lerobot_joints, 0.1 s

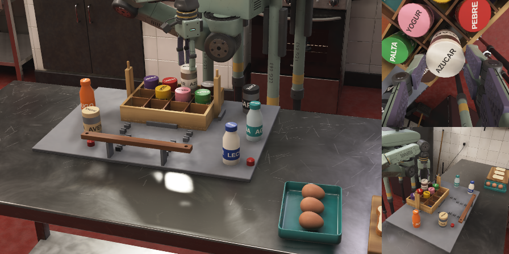R joints 76 108 -44 135 -43 105 109, 452 2 1039, 0 0 -100, -57 -82 0, 50. Torso joints 613. Base. Camera 1924 971 1738, -74 -49 -47, -54 84 -3
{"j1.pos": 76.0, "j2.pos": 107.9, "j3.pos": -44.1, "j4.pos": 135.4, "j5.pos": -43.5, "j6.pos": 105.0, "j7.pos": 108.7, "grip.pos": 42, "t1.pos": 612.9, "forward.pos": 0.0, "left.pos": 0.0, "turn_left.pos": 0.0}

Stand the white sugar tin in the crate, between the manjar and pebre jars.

{"j1.pos": 77.7, "j2.pos": 106.5, "j3.pos": -48.1, "j4.pos": 139.9, "j5.pos": -46.9, "j6.pos": 101.0, "j7.pos": 108.1, "grip.pos": 34, "t1.pos": 613.3, "forward.pos": -0.1, "left.pos": 0.0, "turn_left.pos": 0.0}
